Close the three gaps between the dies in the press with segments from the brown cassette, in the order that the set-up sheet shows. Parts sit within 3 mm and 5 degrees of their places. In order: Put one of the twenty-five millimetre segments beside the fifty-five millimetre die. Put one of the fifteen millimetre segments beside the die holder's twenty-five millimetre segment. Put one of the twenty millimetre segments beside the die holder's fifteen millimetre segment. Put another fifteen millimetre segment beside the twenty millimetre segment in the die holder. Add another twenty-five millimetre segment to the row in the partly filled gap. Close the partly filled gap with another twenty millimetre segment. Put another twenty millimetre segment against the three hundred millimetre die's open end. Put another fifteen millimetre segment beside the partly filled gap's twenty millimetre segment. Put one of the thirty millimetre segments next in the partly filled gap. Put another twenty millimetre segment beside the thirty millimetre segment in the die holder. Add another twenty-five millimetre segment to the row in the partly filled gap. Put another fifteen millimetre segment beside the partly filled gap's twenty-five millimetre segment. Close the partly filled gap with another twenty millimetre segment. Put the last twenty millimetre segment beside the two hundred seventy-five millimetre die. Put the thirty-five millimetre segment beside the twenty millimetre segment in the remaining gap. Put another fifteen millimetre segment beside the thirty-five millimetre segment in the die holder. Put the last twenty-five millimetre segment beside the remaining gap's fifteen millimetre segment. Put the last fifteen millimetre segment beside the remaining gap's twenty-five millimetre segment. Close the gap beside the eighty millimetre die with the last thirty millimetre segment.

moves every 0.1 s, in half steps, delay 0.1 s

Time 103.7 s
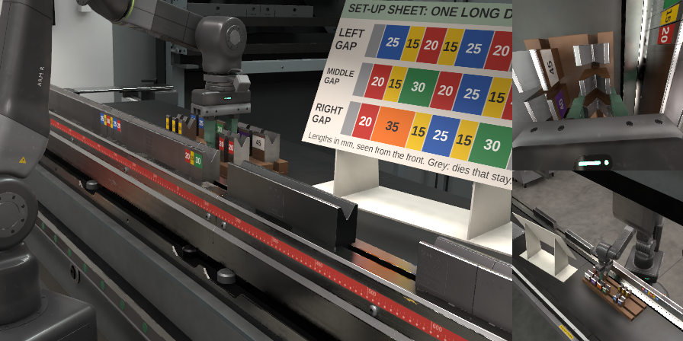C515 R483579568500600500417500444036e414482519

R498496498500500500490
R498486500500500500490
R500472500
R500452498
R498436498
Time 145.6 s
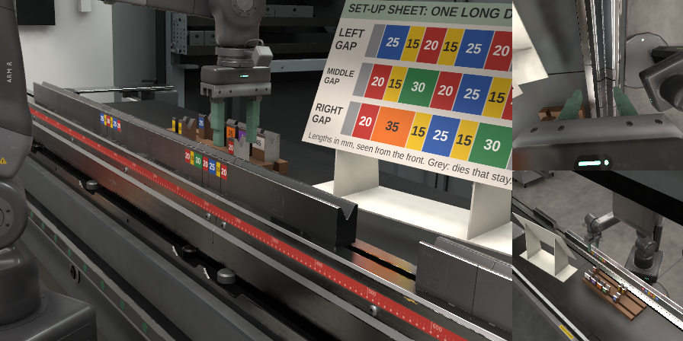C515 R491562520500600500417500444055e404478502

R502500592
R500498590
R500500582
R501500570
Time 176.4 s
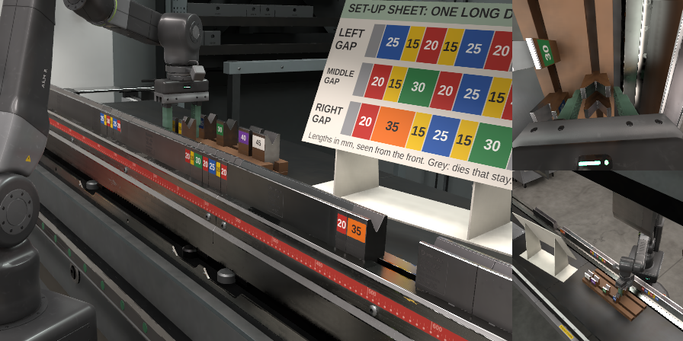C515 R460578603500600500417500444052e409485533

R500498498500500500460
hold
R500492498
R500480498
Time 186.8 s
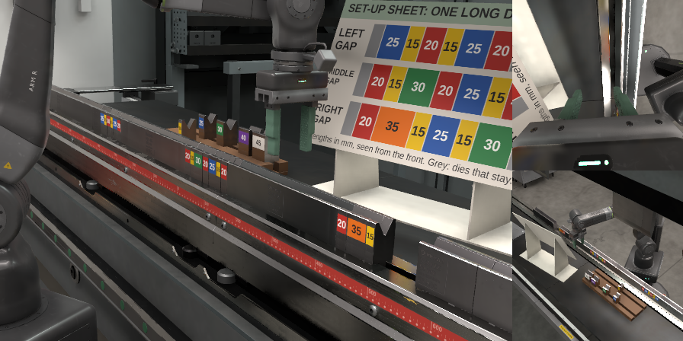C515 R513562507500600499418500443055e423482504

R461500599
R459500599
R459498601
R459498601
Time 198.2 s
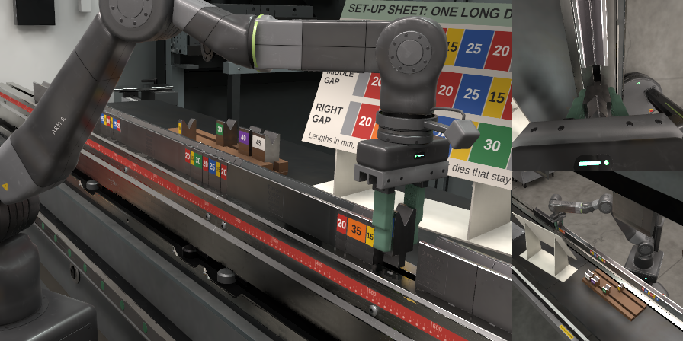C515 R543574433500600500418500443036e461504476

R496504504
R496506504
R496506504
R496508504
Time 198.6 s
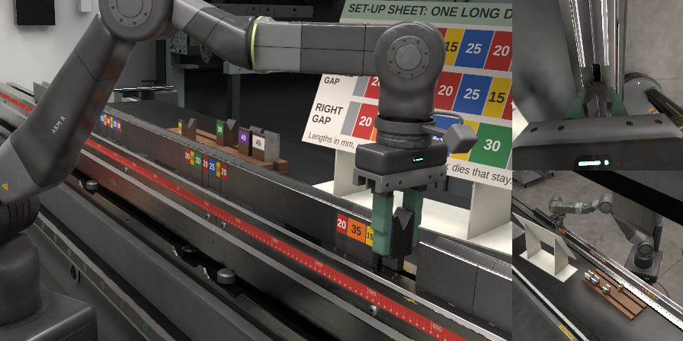C515 R543575433500600500418500443036e461504476

R496508504
R496506504
R494506504
R496506504
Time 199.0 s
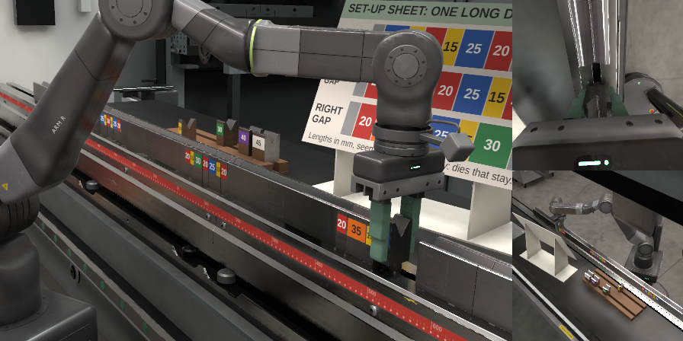C515 R542578434500600500418500443036e461504476

R498506502
R498506502500500500519
hold
hold
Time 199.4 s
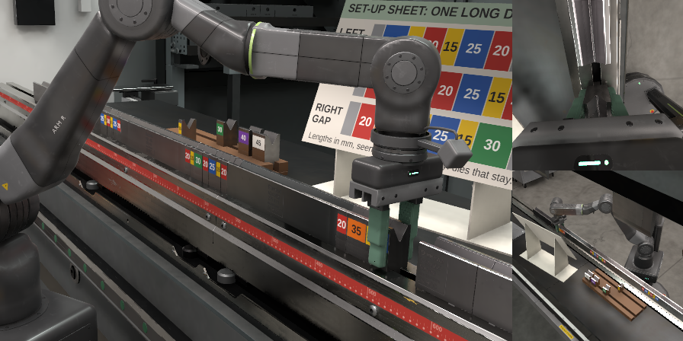C515 R542579434500600500418500443046e461504476

hold
R498500500
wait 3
R498480502
R498460502
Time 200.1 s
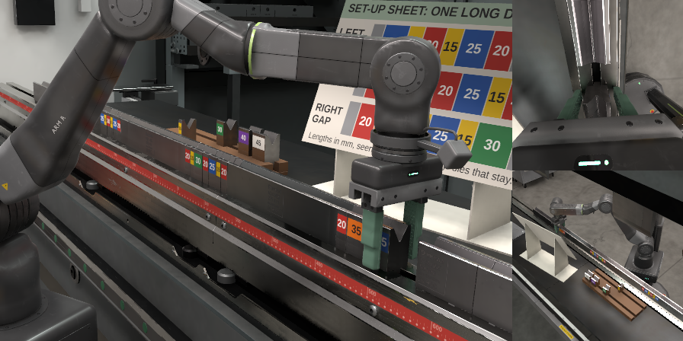C515 R542579434500600500418500443055e461504476

R498440502
R496432502
R491440513
R484456529
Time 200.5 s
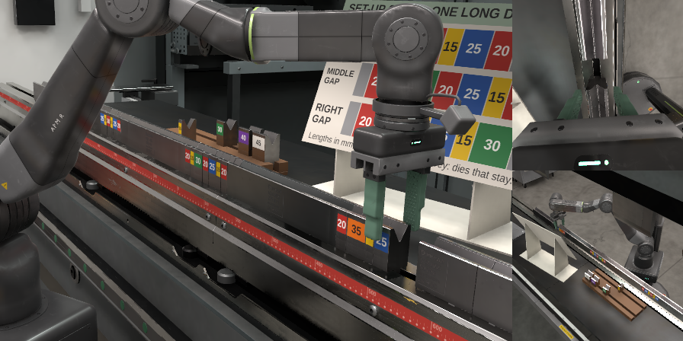C515 R542567435500600500418500443055e458502478

R476474552
R465486571
R458494587
R453496596
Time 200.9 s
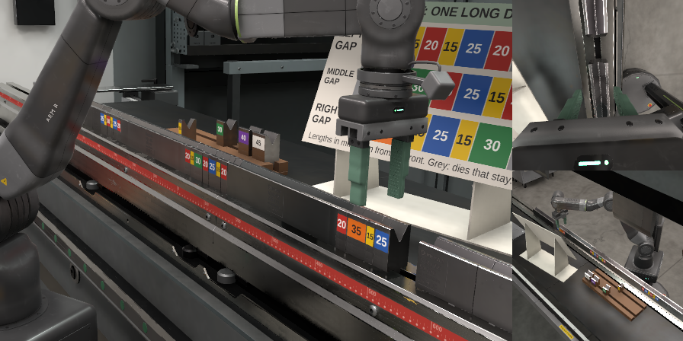C515 R536562447500600500418500443055e449494485

R451498598
R451498598
R451498598
R451498598
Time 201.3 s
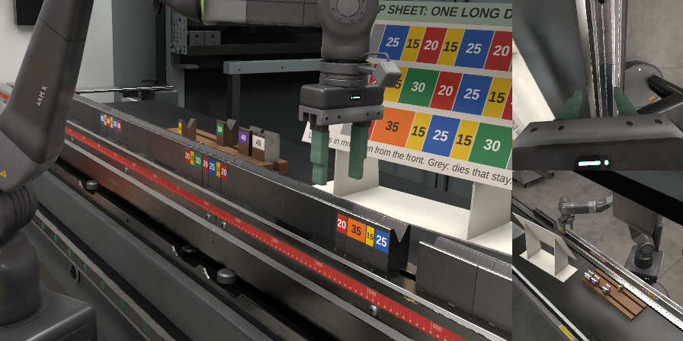C515 R526562468500600499418500443055e436487494

R451498598
R451498598
R451500598
R451500598
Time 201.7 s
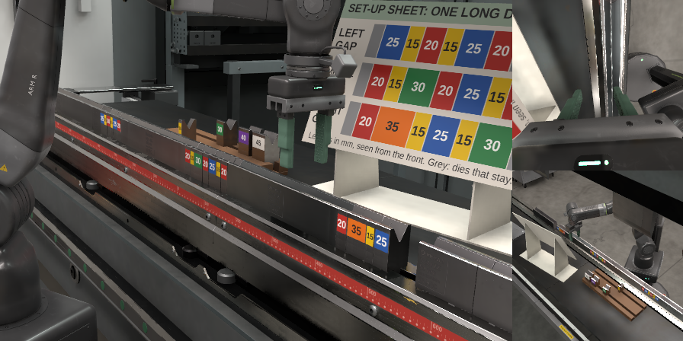C515 R517562487500600499417500444055e427483499

R451498598
R451498598
R451498598
R451498598
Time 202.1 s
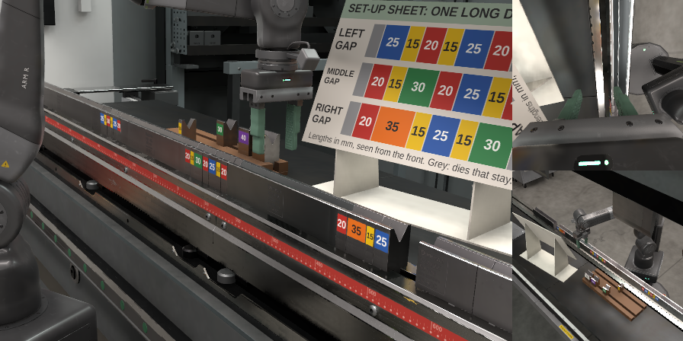C515 R505562510500600499417500443055e415480504

R451498598
R453498598502502500500
R451500596
R451500598
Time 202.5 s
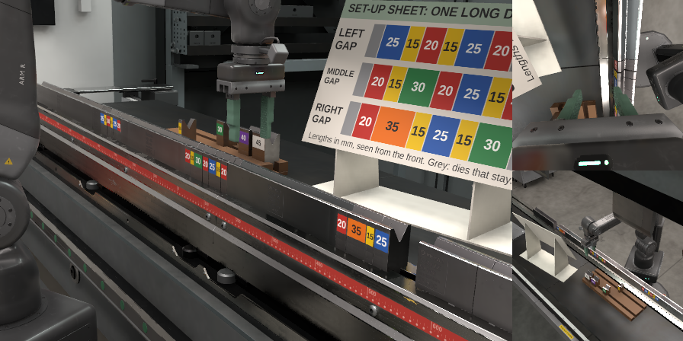C515 R496562529501600499417500444055e410479505

R451498598
R451498598
R451498598
R453500598
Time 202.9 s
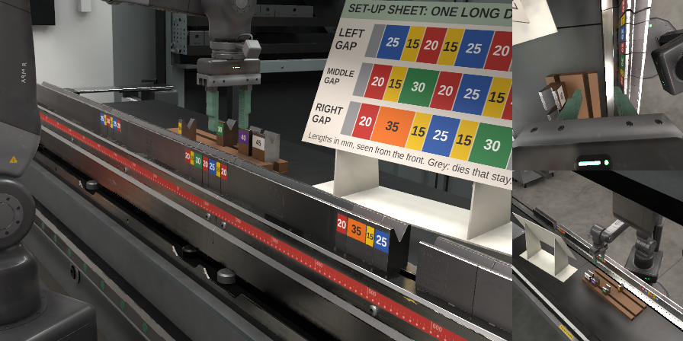C515 R485562553501600499417500444055e407479509

R453500598
R453500598
R453500598
R453498596
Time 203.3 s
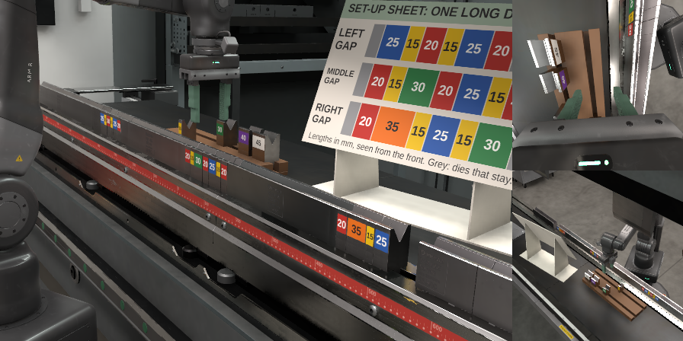C515 R475562574501600499417500444055e407480516

R456498587
R463498573
R474500554
R481500537
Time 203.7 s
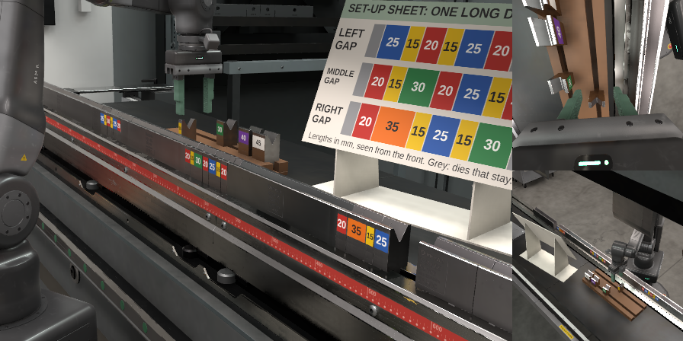C515 R466562592501600499417500444055e408482524

R488500523
R493498513
hold
hold
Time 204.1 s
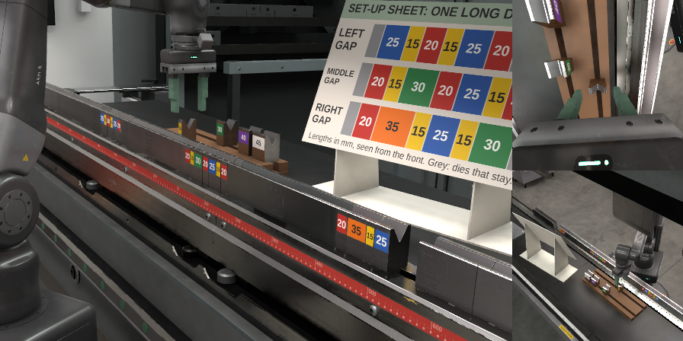C515 R464562597500600500417500444055e408483526

hold
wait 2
R500500496
hold
hold
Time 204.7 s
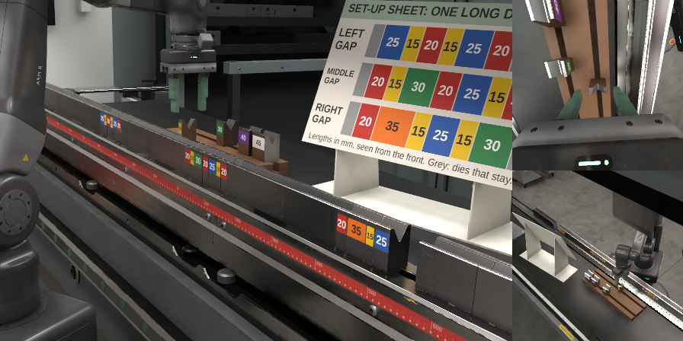C515 R464562596500600500417500444055e408483525

hold
R498510498
R498526500
R498546500
R500556498
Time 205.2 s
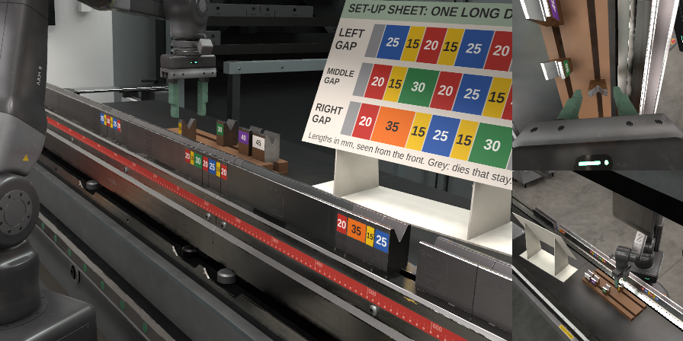C515 R464566596500600500417500444055e408483526

R500554498
R500546498
R498532498
R498516498
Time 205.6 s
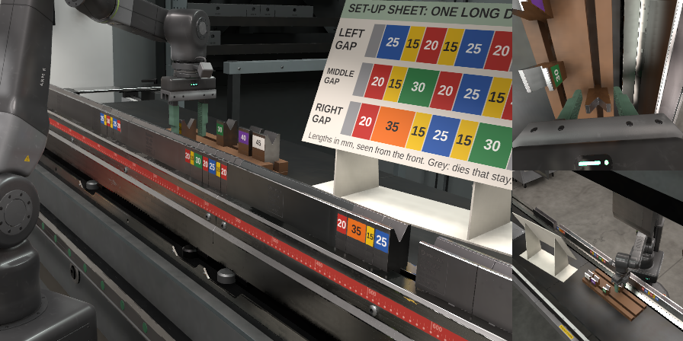C515 R464577596500600500417500444055e410484529

R498506498
hold
hold
R500498500500500500460
R500498500500500500460
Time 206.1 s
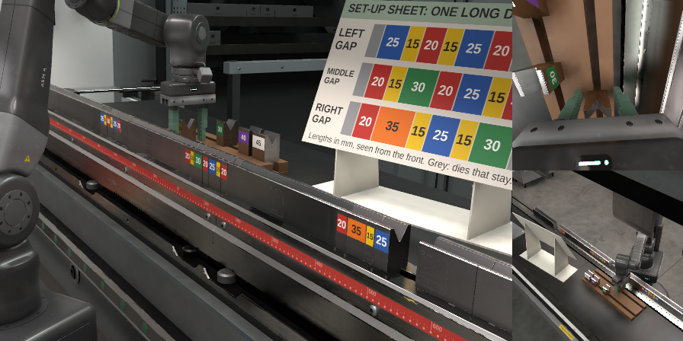C515 R464579596500600500417500444055e410484530

R500498498500500500460
hold
hold
R498498498500500500464
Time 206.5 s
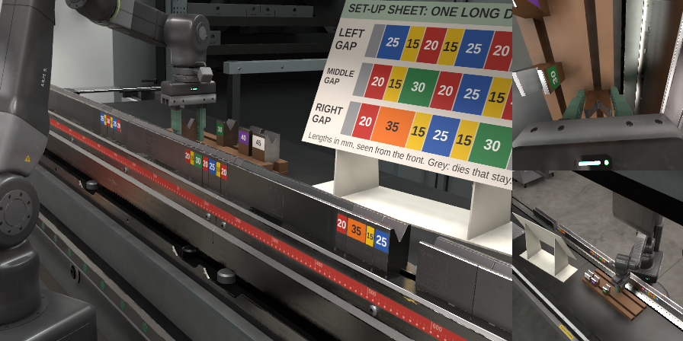C515 R464579596500600500417500444036e410484530

R498496498
R498486498
R500472498
R500452498
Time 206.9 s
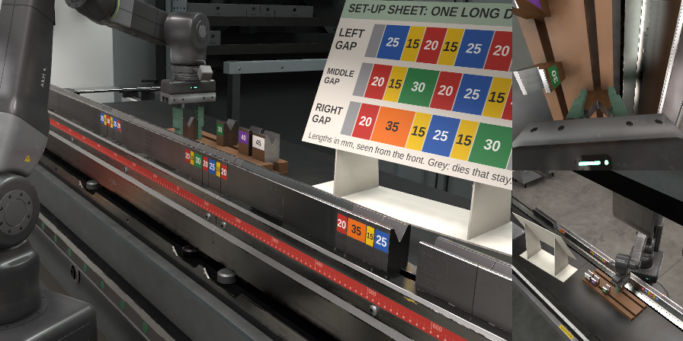C515 R464576596500600500417500444036e410484529

R500436498
R498428498
R498430498
R498448500
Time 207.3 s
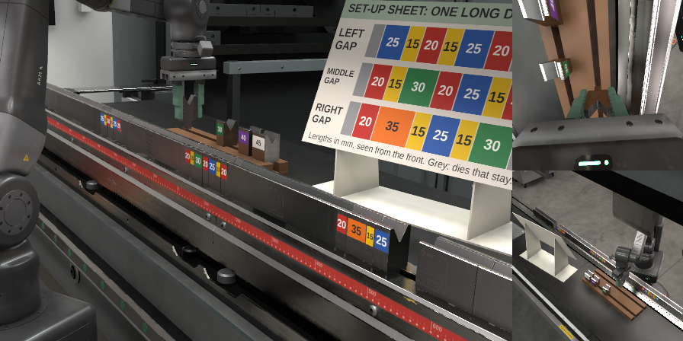C515 R464564596500600500417500444036e408483526

R500466498
R500484498
hold
hold
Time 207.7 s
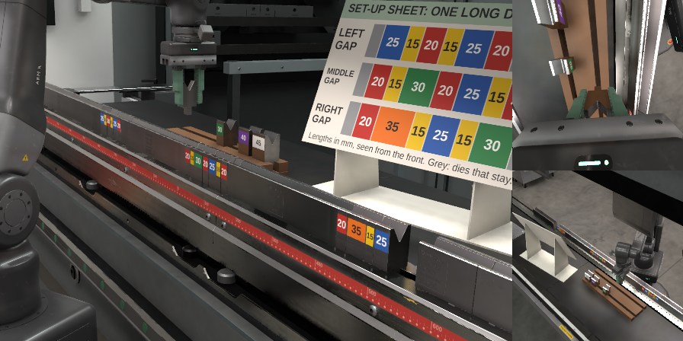C515 R464558596500600500417500444036e408482525

R505498486
R514496469
R524496448
R531498432
R538498417
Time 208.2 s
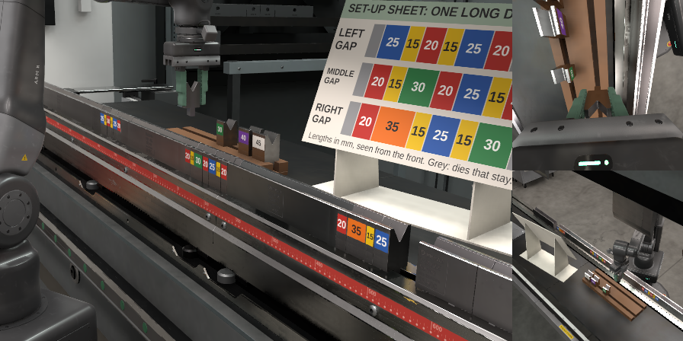C515 R467558590500600500417500444036e407482522

R544496407500500500500
R545496403
R545498403
R546498405
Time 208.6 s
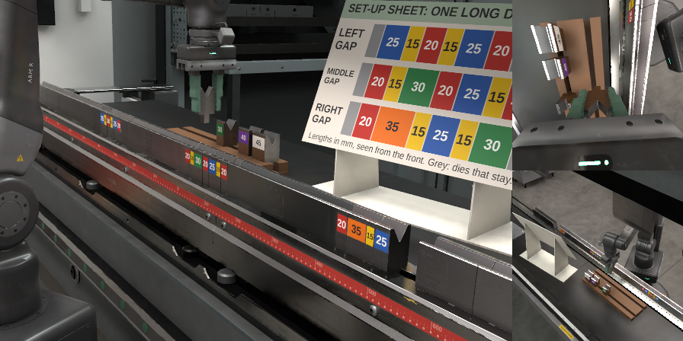C515 R477558569500600500417500444036e406480512

R547498404
R547498404
R546496405
R546496405
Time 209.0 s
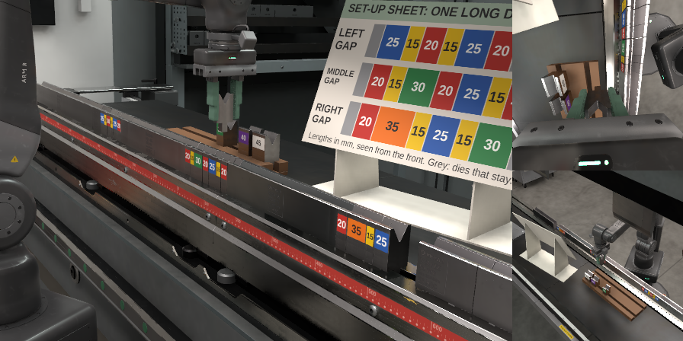C515 R486558551500600500417500444036e407479508

R547498404
R547498404
R547498404
R546498405
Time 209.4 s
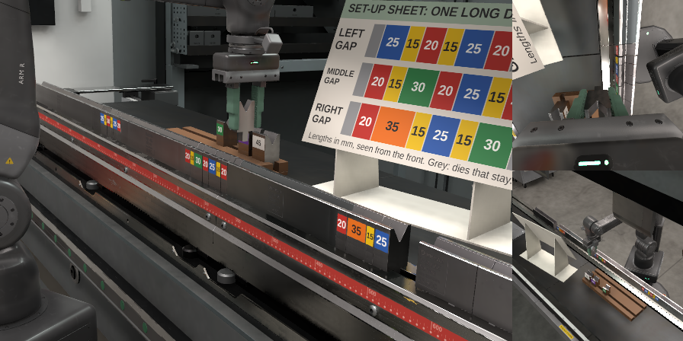C515 R498558527500600501417500444036e411479505

R546498405
R547498404
R547498404
R546498405
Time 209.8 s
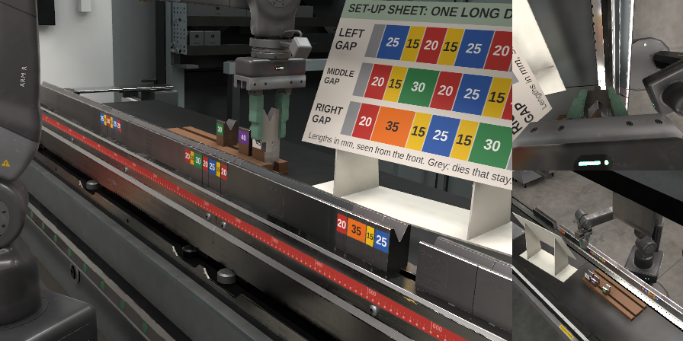C515 R506558509500600501417500444036e416480503

R546496405
R546498405
R546498407
R546498407
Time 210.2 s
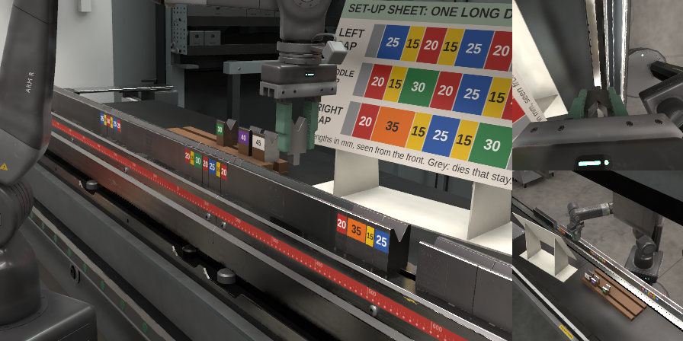C515 R517558488500600501417500444036e426483499

R546498407
R546498405
R546498405
R546498407
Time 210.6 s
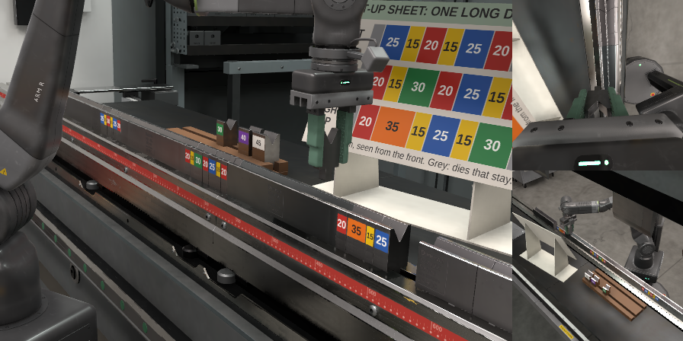C515 R527558468500600500417500444036e438488493

R546498407
R546498407
R544498409
R538498417
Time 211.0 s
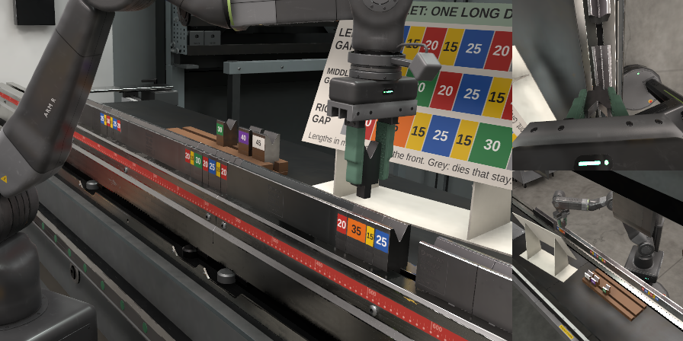C515 R538558444500600500417500444036e455499481

R533498430
R524504448
R517514463
R511530479500498500500
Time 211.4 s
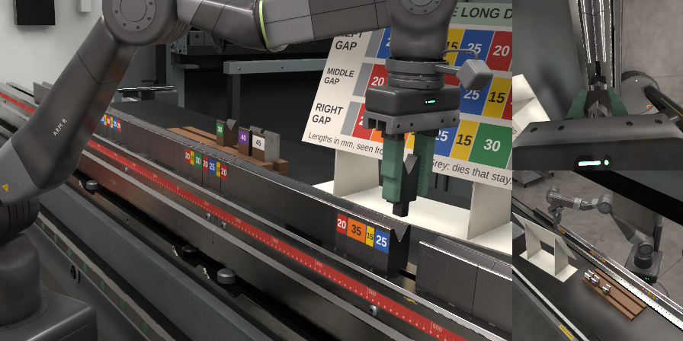C515 R545559430500600500417500444036e464508474

R505546488
R500552496
R498550500
R498536502
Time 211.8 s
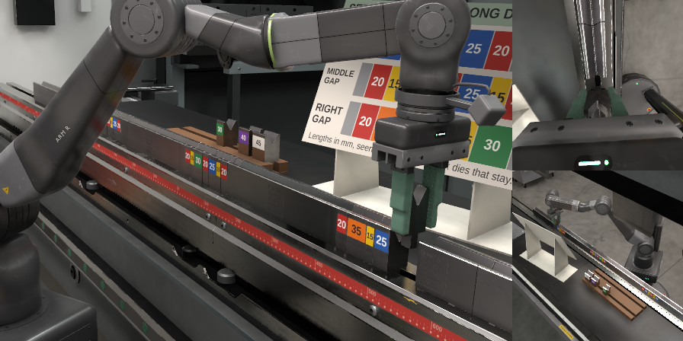C515 R546569427499600501417500444036e465509472

R498522502
R498508502
hold
hold
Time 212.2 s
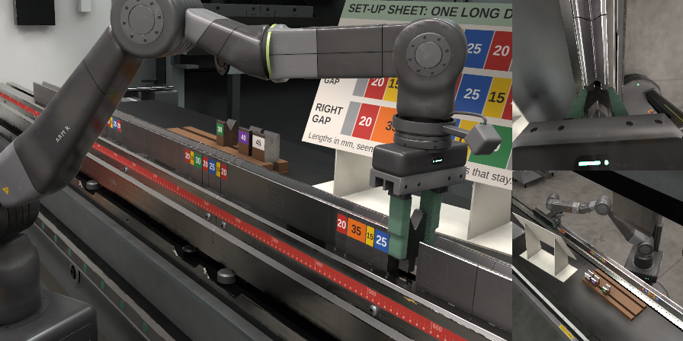C515 R546574428500600500417500444036e465509472

hold
hold
R496496504
hold
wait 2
